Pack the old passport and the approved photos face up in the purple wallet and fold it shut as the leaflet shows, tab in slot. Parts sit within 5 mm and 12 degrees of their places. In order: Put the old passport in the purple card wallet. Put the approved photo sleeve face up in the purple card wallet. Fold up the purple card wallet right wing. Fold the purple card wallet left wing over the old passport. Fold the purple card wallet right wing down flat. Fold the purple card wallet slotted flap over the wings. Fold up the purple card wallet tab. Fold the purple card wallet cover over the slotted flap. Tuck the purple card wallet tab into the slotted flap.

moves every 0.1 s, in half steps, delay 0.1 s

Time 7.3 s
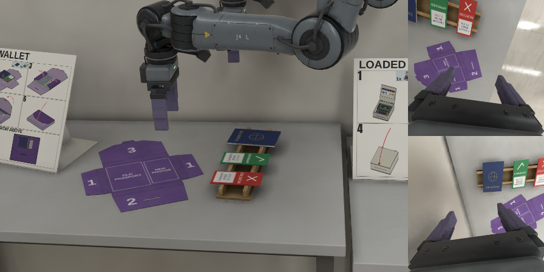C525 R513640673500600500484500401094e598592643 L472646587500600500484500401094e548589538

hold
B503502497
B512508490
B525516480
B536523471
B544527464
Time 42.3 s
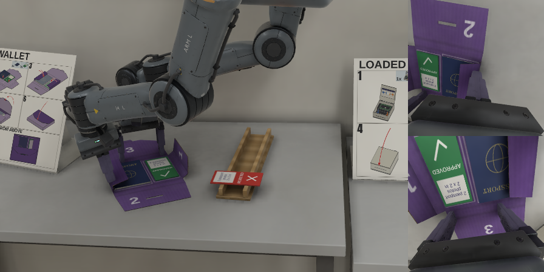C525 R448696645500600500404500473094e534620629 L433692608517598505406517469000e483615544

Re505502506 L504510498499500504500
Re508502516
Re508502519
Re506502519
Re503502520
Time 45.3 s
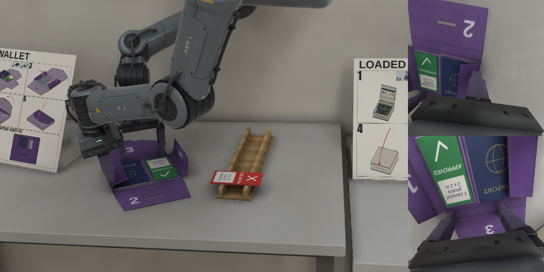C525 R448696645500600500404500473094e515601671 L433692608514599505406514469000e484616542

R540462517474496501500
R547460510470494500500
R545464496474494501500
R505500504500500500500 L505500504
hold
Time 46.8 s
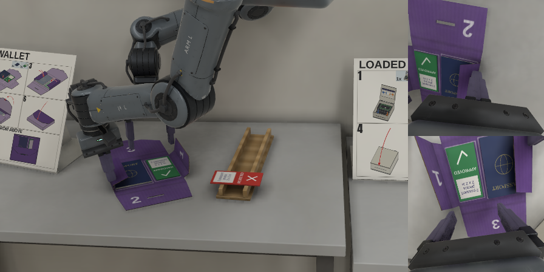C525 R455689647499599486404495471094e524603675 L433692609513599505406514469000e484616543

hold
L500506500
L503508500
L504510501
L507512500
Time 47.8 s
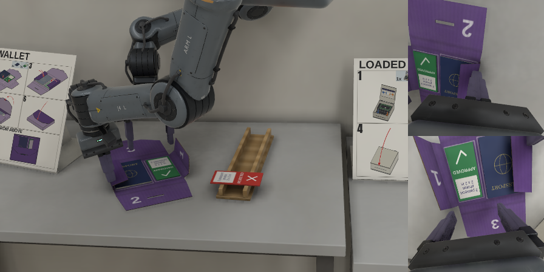C525 R454689647499599486404495471094e524603675 L433692608513599504406514469000e484616542

Re517532460
Re515532456
Re513530452
Re513528450
Re511526448
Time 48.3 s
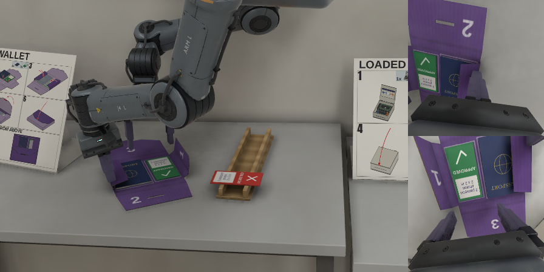C525 R454689647499599486404495471094e528611665 L433692608513599504406514469000e484616542

Re510524447
Re508520446
Re508518446
Re508516446
Re508514449
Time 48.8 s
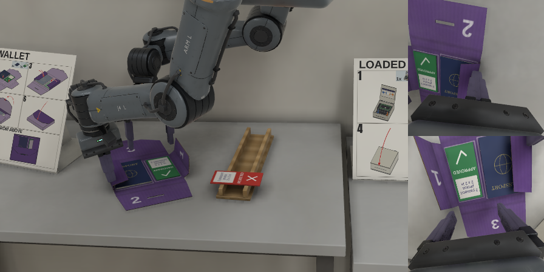C525 R454689647499599486404495471094e530617650 L433692608513599504406514469000e484616542

Re508510459
hold
hold
R503500502
R509496504502500501500 L507512500
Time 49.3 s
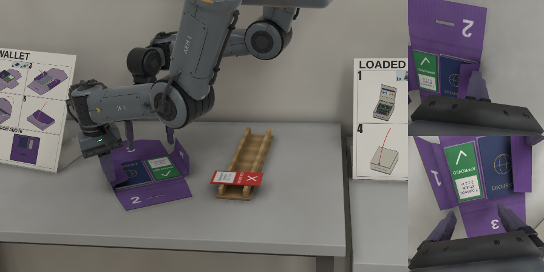C525 R454689647499599486404495471094e532619642 L433692608513599504406514469000e484616543

R517492508502498504500e521508486
R525488504504498505500e532512471 L509512502
R530486497504500505500e539512462 L509512502
R532484487504500505500e542510457
R530486477505498504500e544510458
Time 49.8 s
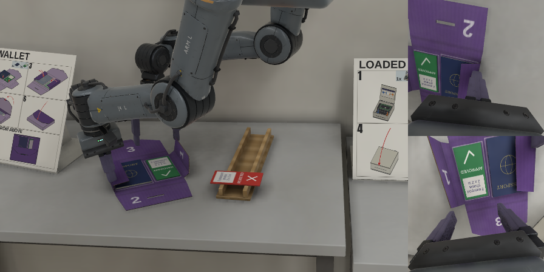C525 R459687648496599488405492470094e538621636 L434692609513599504406514469000e484616543

R521490468503498502500e536508465
R514492465e525504476
R505496474502500501500e516502489
R502500481e508502496
Re502500497
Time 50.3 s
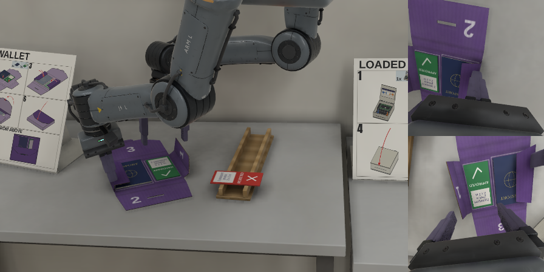C525 R464684640493599490405491469094e547622628 L434692609513599504406514469000e484616543

R500500497
hold
hold
hold
R488498496
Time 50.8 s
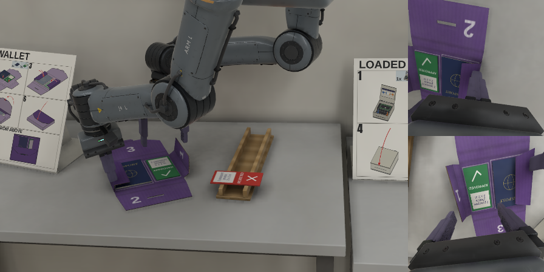C525 R464684639493599491405491469094e547622628 L434692609513599504406514469000e484616543

R473498492
R464498491497500498500
R466500489496500495500
R465502486495500496500
R468508489492500497500
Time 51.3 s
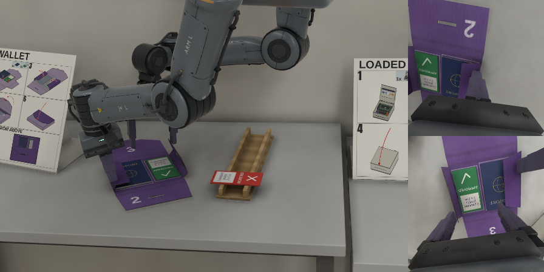C525 R456684637496599489405492469094e540622629 L434692609514599504406514469000e484616543

R472514491488498499500
R476516492487498500500
R484518495487498500500
R488518496486500499500
R491518498490500493500
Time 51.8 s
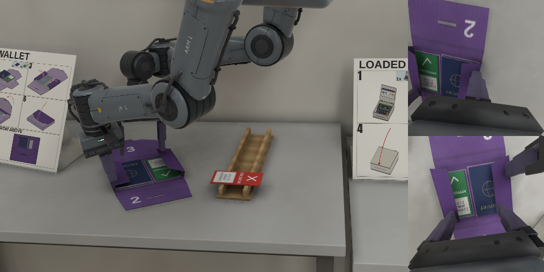C525 R449688634497597477405490469094e531619631 L434692609514599504406514469000e484616543

R492516497495498486500
R494512498497498488500
R497512498497500490500
R500512500500500493500
R500512500
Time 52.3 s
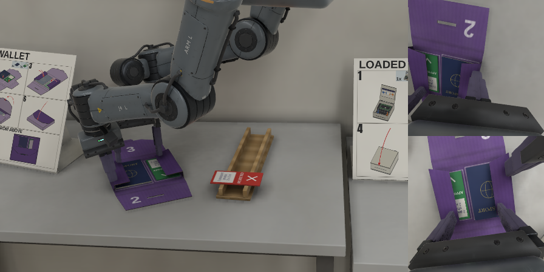C525 R448692634506596473405498469094e522616633 L434692609514599504406514469000e484616543

R500512500501500498500e496496515 L502506497
R502512501e498498513 L502498497499498502500
Re501500508 L506490492498492503500
L511480488498482503500
L519478482498470503500
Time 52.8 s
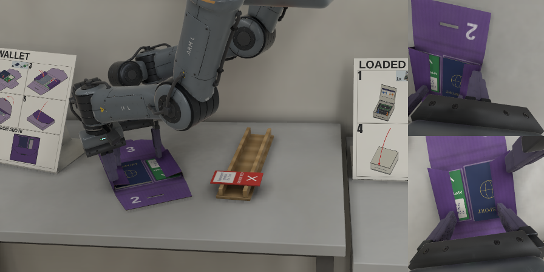C525 R447693634508596474405500469094e521616635 L435690608512599504407513465000e485616542

L526482475495460504500
L536490469492450504500
L541494468492444504500
L544496465493442502500
L542496464493440502500
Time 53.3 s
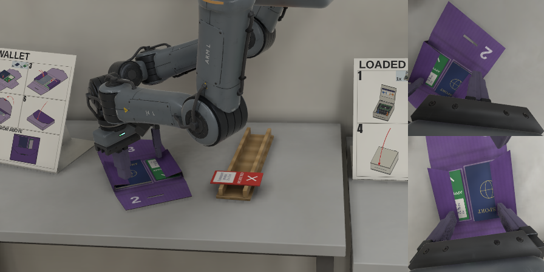C525 R447693634508596474405500469094e521616635 L444687600507600503431507428000e498621533

L541496466492440504500
L542496467492442504500
L544496465492442504500
L544496465493442502500
L541496466493442502500
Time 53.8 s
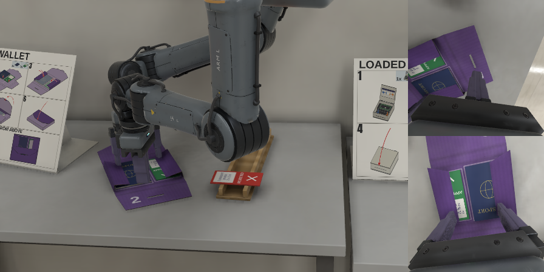C525 R447693634508596474405500469094e521616635 L456685590503600498482499402000e507623519

L540498467493444502500
L534506471493452502500
L528516476493462502500
L518524483496476502500
L512532491499486502500
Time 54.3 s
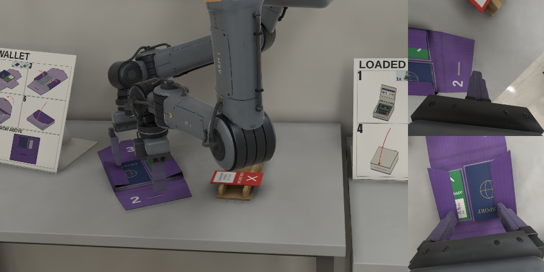C525 R447693634508596474405500469094e521616635 L465686583502600494524494403000e509622509

L506534495500494500500
L502532497
L501524498
L501516498
hold
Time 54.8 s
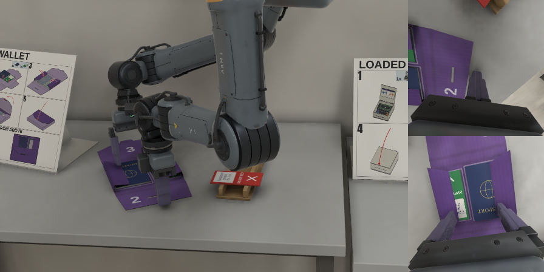C525 R447693634508596474405500469094e521616635 L466695581502600493530493405000e511622509

L500502500
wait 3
R503510500 L498504506
L497508510
L496506512
L497500510
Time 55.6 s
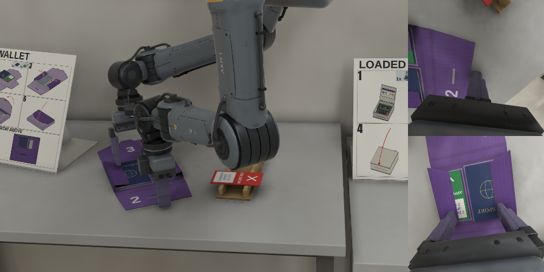C525 R447693634508596474405500469094e521616635 L466696582502600494530493405000e510622510

L497496510
L498490503
L498490499
L500498493
L500506493
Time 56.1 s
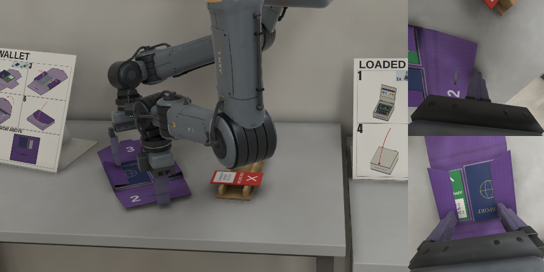C525 R447693634508596474405500469094e521616635 L466695583502600493530493405000e510622511

L501510498
L499506504
L498500509
L497494508
L498484506
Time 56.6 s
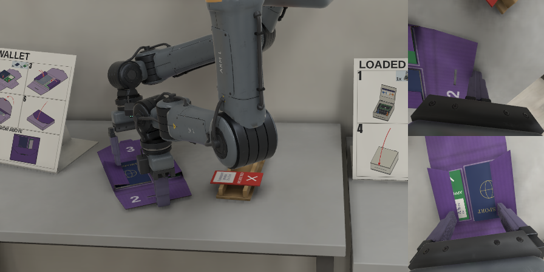C525 R447693634508596474405500469094e521616635 L466696583502600493530493405000e510622511

L498468509
L496456515
L494452521
L492454524
L490460530
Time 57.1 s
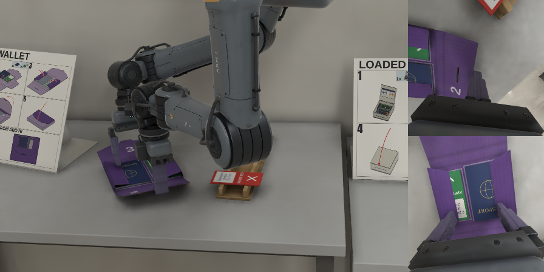C525 R447693634508596474405500468094e521616636 L465688585502600493530493405000e507623511

L489466534
L489478534510500503500
L489490534520500507500
L491502536524500508500
L488508539527500508500
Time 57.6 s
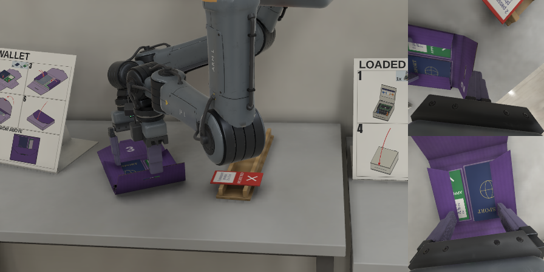C525 R447693634508596474405500469094e521616636 L462680594500600500531500405000e506623515

L490514533527500508500
L493522522526500509500
L500536510518500506500
L502548501508500503500
L499548502e504500505
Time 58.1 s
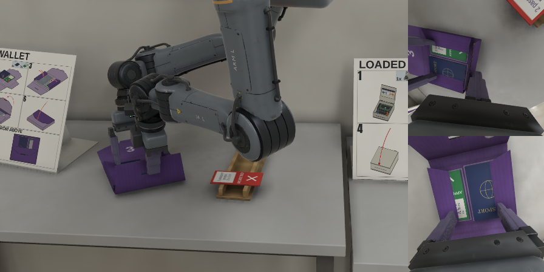C525 R447693634508596474405499469094e521616636 L460685601493597522530523407000e519622518

L499540504502500501500e495500506
L499522504
L499508504
L498500506
L500496507
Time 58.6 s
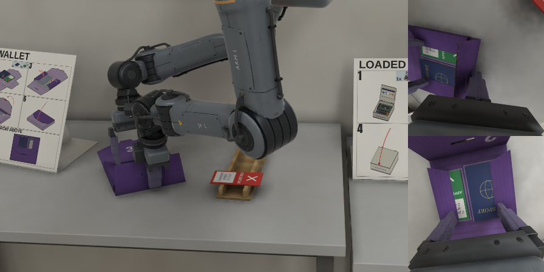C525 R447693634508596474405500469094e521615636 L460694602492597523530524408000e519622519

L497492510
L498490513
L496490515
L495492516
L494494518
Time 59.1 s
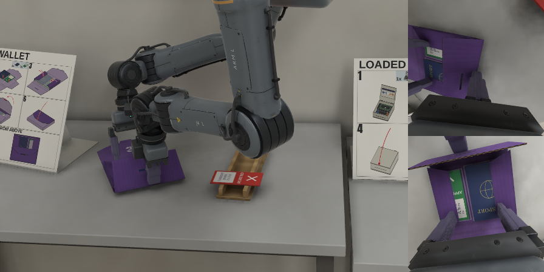C525 R447693634508596474405500469094e521615636 L459692604493597523530524408000e517622521

L494498518
L494500518498500499500
L495502516496500499500
L496502515494500498500
L498502513494500498500
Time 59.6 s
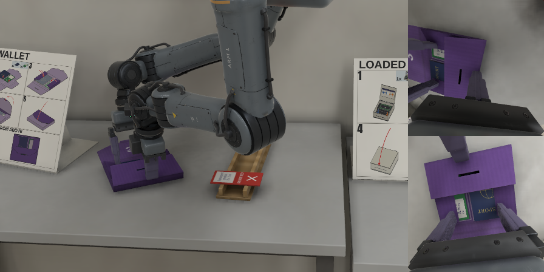C525 R447693634508596474405500469094e521615636 L458691608493597521530523407000e514622524

L500504507496500499500
hold
hold
hold
L500504503491500496500
